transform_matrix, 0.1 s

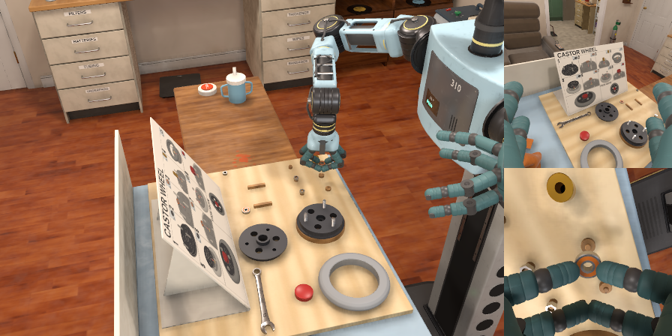R 339 -173 55, 0 0 -100, -93 36 0, 11, tips 19 -14 109, 19 14 109, -19 6 107, -19 -6 107. L 334 345 445, 78 -56 -28, -55 -83 11, 112, tips 19 66 131, 19 -66 131, -19 -66 131, -19 66 131. Base. Camera 721 883 942, -14 -78 -62, -98 21 -4
right matrix: -0.359 -0.933 0.004 0.339 -0.933 0.359 0.000 -0.173 -0.001 -0.004 -1.000 0.055; gripper: 0.011; thumb: 0.019 -0.014 0.109; index: 0.019 0.014 0.109; middle: -0.019 0.006 0.107; ring: -0.019 -0.006 0.107
left matrix: 0.288 -0.549 0.785 0.334 -0.066 -0.829 -0.556 0.345 0.955 0.108 -0.275 0.445; gripper: 0.112; thumb: 0.019 0.066 0.131; index: 0.019 -0.066 0.131; middle: -0.019 -0.066 0.131; ring: -0.019 0.066 0.131
base: 0.000 0.000 0.000

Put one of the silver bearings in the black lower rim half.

right matrix: -0.392 -0.920 0.003 0.349 -0.920 0.392 -0.001 -0.146 -0.001 -0.003 -1.000 0.085; gripper: 0.000; thumb: 0.019 -0.010 0.106; index: 0.019 0.008 0.106; middle: -0.019 0.002 0.104; ring: -0.019 -0.002 0.105
left matrix: 0.288 -0.549 0.785 0.334 -0.066 -0.829 -0.555 0.345 0.955 0.108 -0.275 0.445
